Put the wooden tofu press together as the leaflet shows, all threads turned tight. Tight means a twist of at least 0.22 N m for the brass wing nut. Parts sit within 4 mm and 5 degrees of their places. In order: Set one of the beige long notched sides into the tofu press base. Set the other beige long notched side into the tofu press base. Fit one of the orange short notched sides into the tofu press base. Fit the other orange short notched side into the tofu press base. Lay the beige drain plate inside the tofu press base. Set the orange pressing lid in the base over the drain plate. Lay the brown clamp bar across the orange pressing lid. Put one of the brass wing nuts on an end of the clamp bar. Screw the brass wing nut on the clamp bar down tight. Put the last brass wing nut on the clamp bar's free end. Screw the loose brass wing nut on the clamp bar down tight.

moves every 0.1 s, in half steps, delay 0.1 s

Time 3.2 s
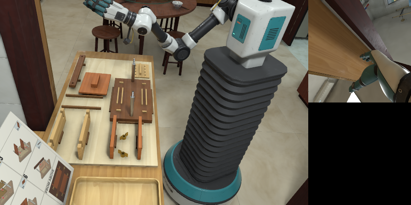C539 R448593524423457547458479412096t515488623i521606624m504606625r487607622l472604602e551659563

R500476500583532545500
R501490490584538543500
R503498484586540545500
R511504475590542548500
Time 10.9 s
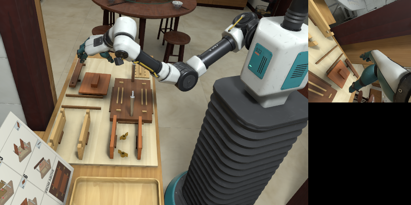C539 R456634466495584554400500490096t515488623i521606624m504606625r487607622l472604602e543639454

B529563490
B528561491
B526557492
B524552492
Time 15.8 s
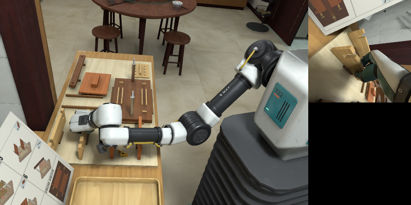C539 R453681420497584555400500496009t515534624i521558625m504558625r487557622l472554610e553658411

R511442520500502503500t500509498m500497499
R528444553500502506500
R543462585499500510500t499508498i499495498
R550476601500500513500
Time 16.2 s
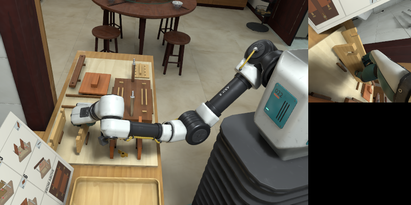C539 R456672426496584555400497496008t516535624i521559625m504558625r487557622l472554610e555662416

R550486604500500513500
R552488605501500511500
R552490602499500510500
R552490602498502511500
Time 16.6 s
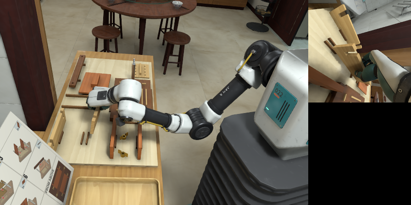C539 R465670447488583554401489496008t515536624i520558625m504557625r487556622l472554610e564670435

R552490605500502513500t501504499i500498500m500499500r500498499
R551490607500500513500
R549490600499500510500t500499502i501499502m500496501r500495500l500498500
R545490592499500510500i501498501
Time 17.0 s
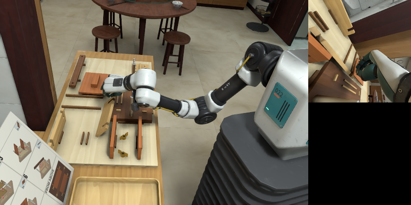C539 R474668468481583553402480496000t515542623i520555624m504555625r487555621l472554610e575670466

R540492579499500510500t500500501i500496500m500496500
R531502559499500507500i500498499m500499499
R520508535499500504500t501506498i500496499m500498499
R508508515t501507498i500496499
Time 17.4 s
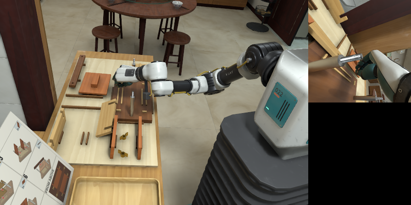C539 R481668483477582553403475496000t515541624i521553625m504551625r487551622l472553610e586655493

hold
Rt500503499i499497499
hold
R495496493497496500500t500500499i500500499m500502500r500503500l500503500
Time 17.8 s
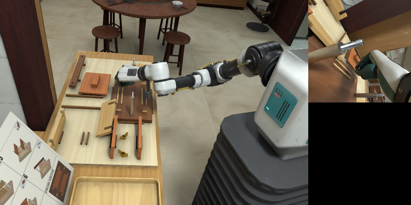C539 R482669484476582552403474496000t515542624i521552626m504550625r487551622l472553610e586654495

R489496485490488502500t500491501i500509501m500510501r500509500l499509500
R480494477483480501500t500482501i500518501m500518501r500520501l499517500
R472492471477474502500t500481501i500518500m500514500r500515500l500518500
R468492467473472501500m500513500r500510500
